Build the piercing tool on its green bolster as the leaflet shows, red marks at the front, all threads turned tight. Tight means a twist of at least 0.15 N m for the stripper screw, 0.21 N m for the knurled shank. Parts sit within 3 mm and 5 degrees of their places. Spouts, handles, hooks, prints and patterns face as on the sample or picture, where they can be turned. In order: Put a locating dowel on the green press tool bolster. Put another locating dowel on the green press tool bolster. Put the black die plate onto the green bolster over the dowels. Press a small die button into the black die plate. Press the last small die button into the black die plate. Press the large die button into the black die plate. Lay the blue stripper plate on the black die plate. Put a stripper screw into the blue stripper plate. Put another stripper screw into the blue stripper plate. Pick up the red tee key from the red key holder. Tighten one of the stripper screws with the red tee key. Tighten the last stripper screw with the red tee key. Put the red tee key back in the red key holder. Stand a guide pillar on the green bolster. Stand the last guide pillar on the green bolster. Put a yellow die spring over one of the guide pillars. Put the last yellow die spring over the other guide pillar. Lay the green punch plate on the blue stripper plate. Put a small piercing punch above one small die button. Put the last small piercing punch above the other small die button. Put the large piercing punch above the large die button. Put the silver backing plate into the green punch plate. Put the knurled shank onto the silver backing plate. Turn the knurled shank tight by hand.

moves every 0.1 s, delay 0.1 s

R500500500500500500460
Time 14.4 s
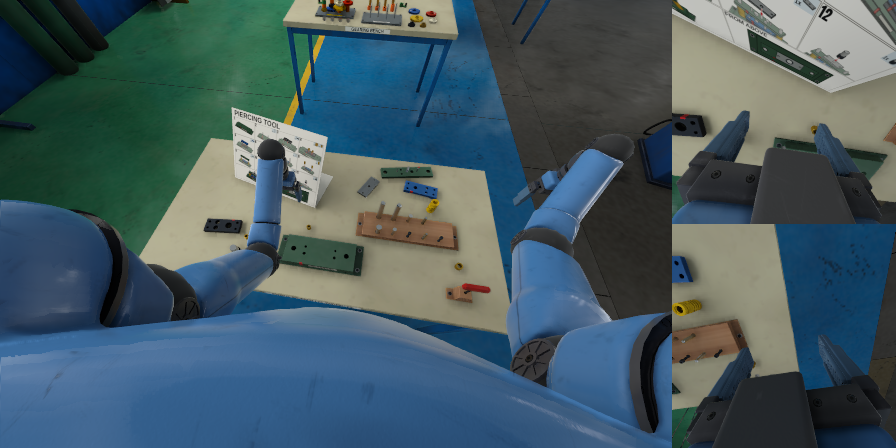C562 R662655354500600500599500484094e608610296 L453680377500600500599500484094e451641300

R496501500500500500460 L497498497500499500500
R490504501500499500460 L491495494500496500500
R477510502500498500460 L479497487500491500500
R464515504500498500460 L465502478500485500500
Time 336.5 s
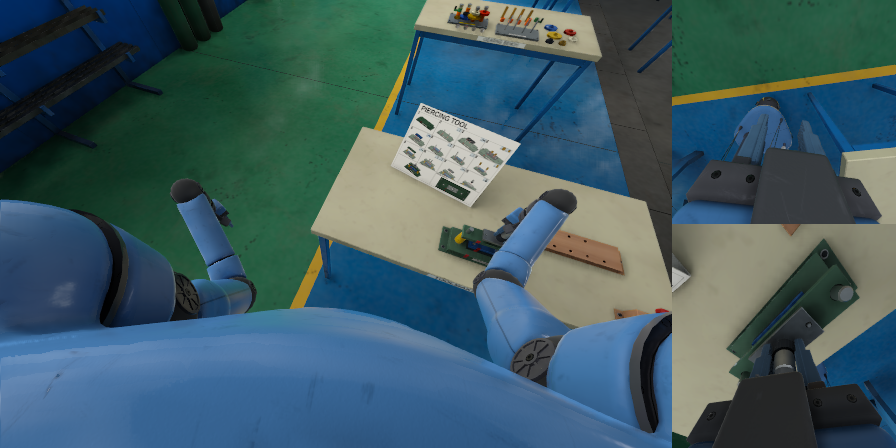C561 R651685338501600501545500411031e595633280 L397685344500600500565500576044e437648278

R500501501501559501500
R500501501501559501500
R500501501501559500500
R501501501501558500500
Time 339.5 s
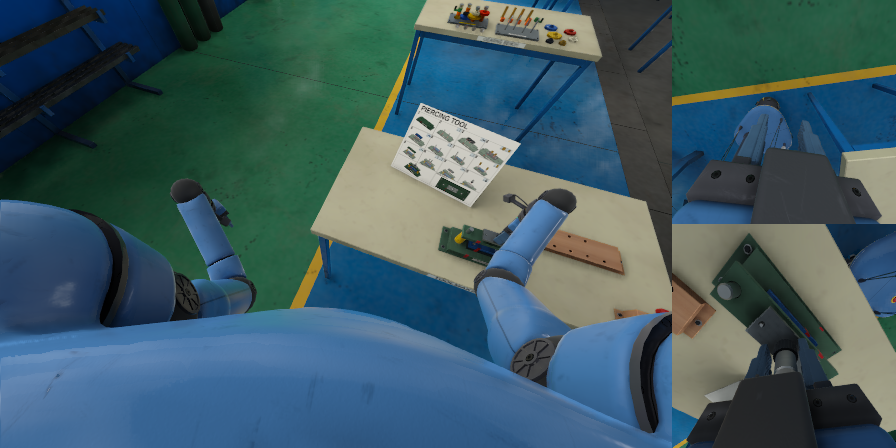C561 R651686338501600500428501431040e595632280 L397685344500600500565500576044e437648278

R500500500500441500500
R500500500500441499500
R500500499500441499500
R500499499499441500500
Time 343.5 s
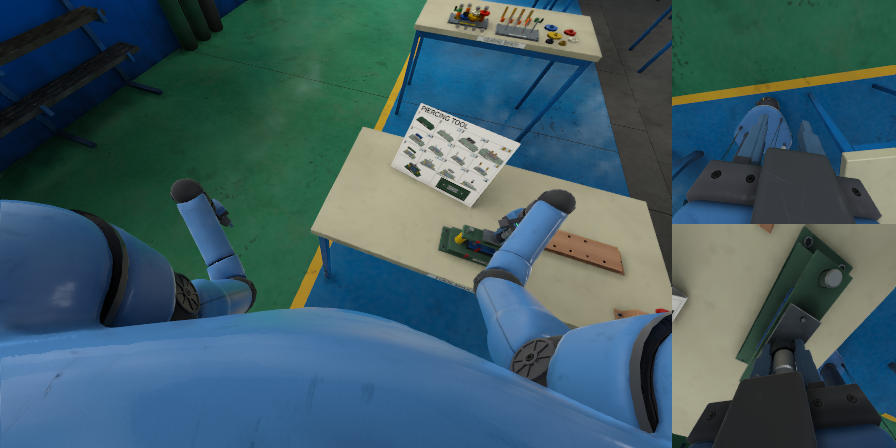C561 R651686338500600500524500403031e595632280 L398685344500600500565500576044e437648278

R502499501501559499500
R502499501501559499500
R502499500501559499500
R502499500501559499500
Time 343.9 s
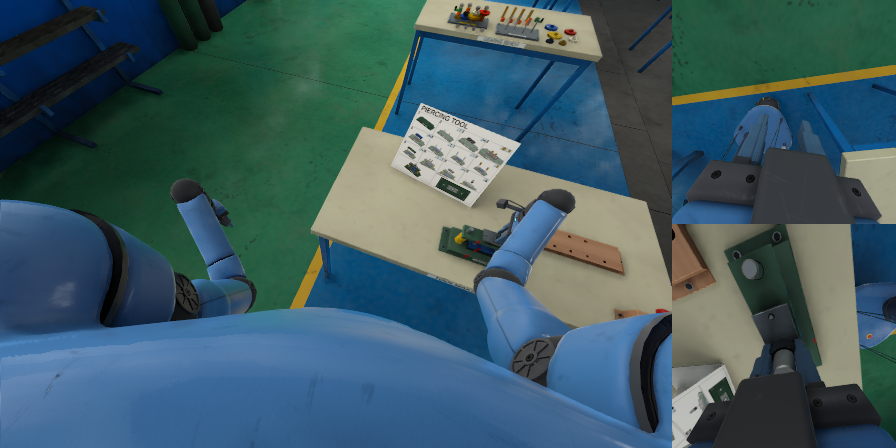C562 R651686338500600500440500420031e595632280 L397685344500600500565500576044e437648278

R502499500501559499500
R502499500501554499500
R502499499500534499500
hold
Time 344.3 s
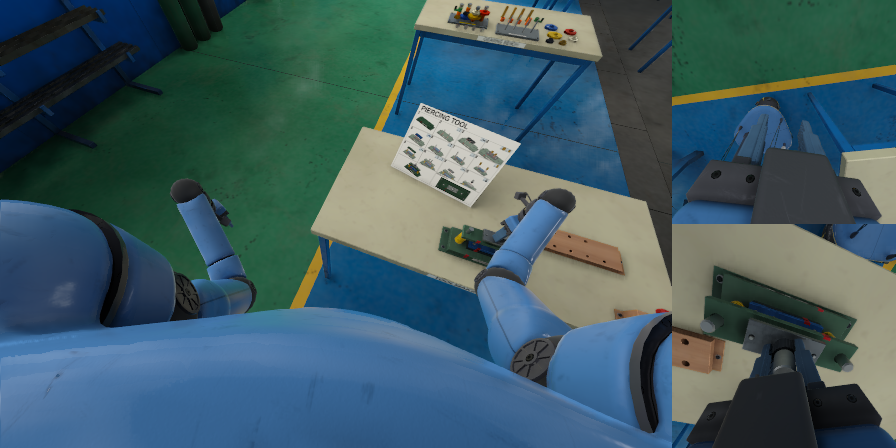C562 R651686338500600499400500494031e596632281 L397685344500600500565500576044e437648278

R501499499500502499500
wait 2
R501499499500499499510
R501499499500499499509
hold
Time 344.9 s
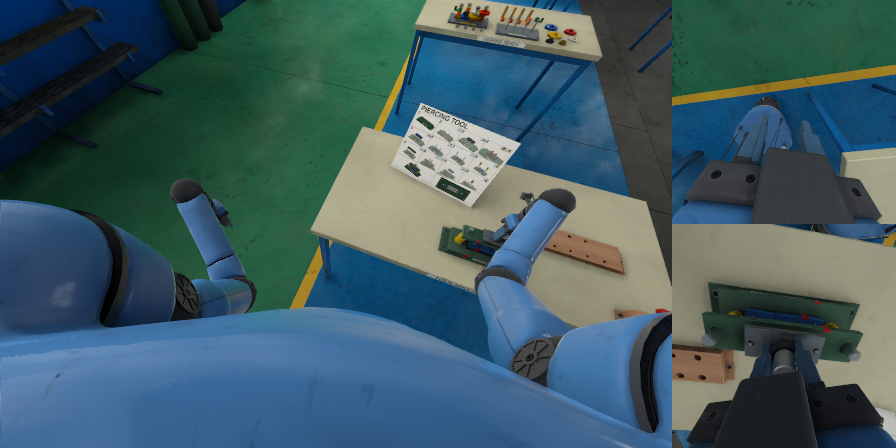C562 R651686338500600499400500505031e596632281 L397685344500600500565500576044e437648278

R501499499500496499500
R500500499500475499500
R500501500500453500500
R500500500500443500500
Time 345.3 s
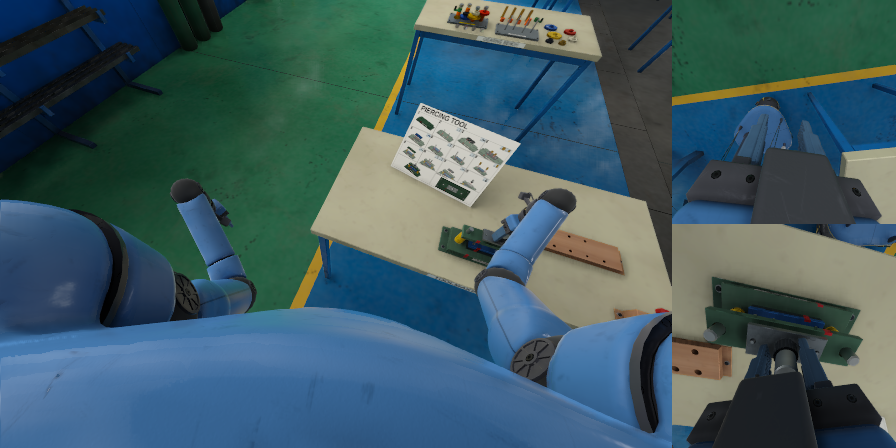C561 R651686338501600500401501489041e595632281 L397685344500600500565500576044e437648278

R500499500500441500500
R499500500500441500500
R499500500500442500500
R500500499500442499500
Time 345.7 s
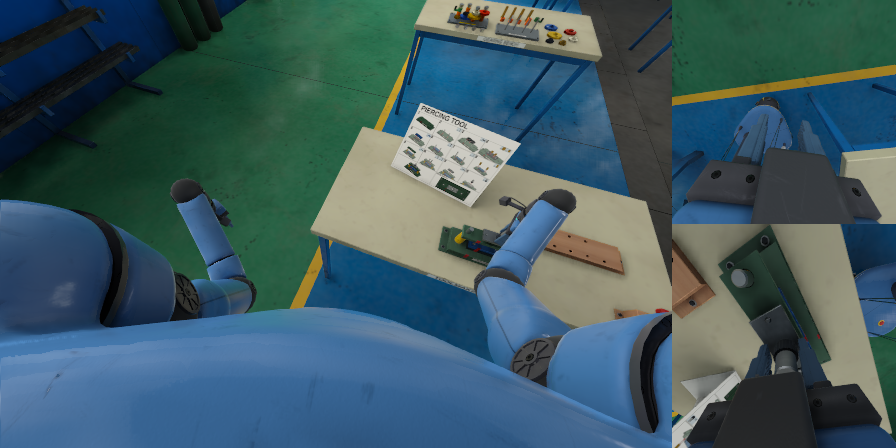C562 R651686338501600500445501417040e595632280 L397685344500600500565500576044e437648278

R500500499500441499500
R500500499500441500500
R500499500500441500500
R500499500500441500500
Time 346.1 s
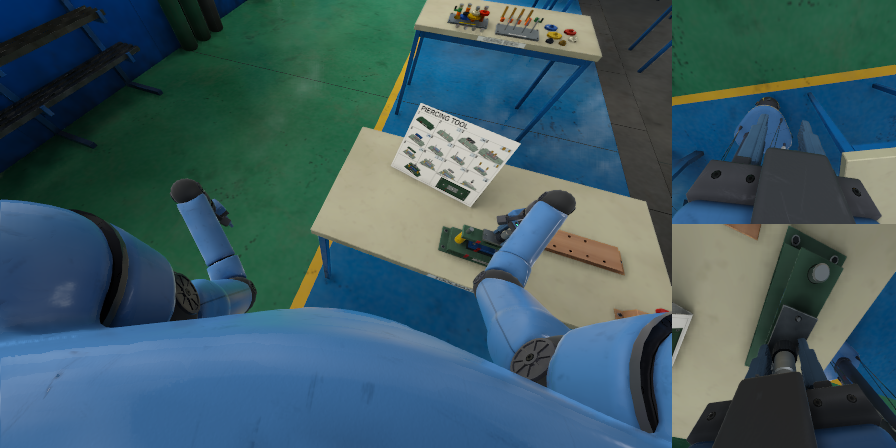C561 R651686338501600501530501405040e595633280 L397685344500600500565500576044e437648278

R500499500499441499500
R501500499499441499500
R500500500500441500500
R500499500500442500500
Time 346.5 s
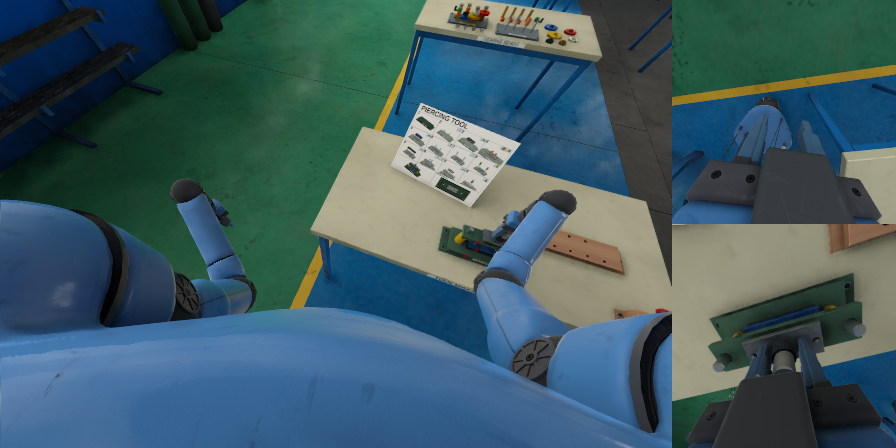C561 R651686338500600501593500464040e595632280 L397685344500600500565500576044e437648278

R500499499500441500500
R500500499500441500500
R500500500500442499500
R500500500500441499500
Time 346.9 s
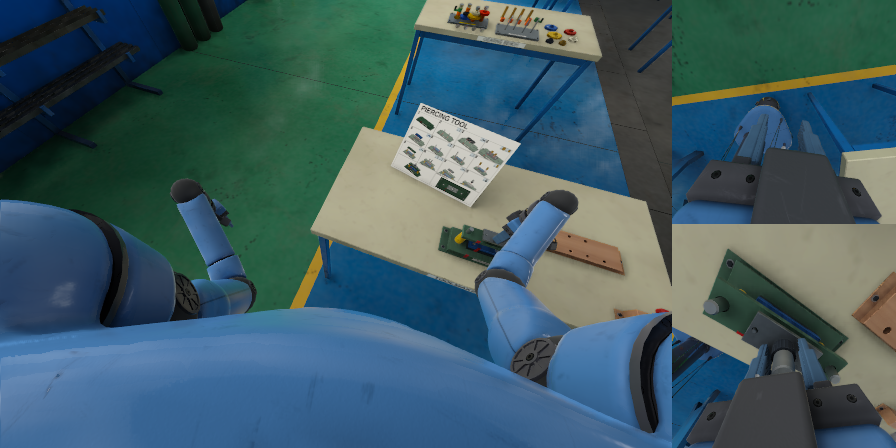C561 R651686338499600501587500550040e596632280 L397685344500600500565500576044e437648278

R500500500500441500500
R500500500500442500500
R501500500500441499500
R500500500500441499500
